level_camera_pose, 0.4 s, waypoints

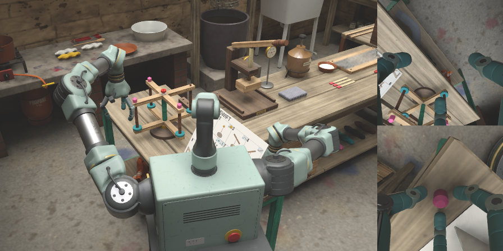R 367 1177 1326, 0 100 0, -77 -1 -63, 40, tips 0 -28 147, 24 14 146, -24 14 147. L -274 814 1288, -1 100 0, -91 -1 -42, 84, tips 0 50 147, 44 -25 147, -43 -25 146. Base. Camera 1959, 0 56 83, 100 1 0
R592794581500600500423499437040t500500500i500500500m500500500 L432704572499600500409499458084t500500500i500500500m500500500 B500500500

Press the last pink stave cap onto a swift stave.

R592795582500600500423500437029t500506500i496498500m505497500 L432704572499600500409500458084
